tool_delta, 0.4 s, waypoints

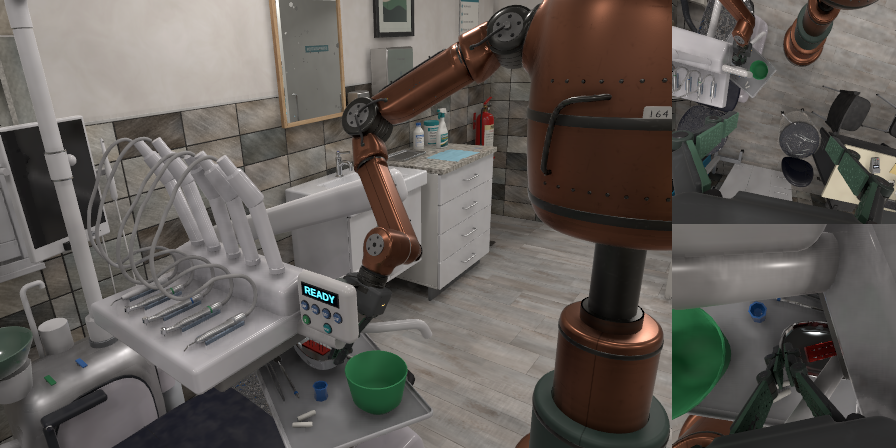R -37 628 905, -44 89 -12, -73 -27 63, 4. L 128 -57 596, 0 100 0, 75 0 -66, 138. Camera 676, -2 34 94, 100 7 0

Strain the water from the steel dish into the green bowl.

R491482488502501494496 L500500500500500500500
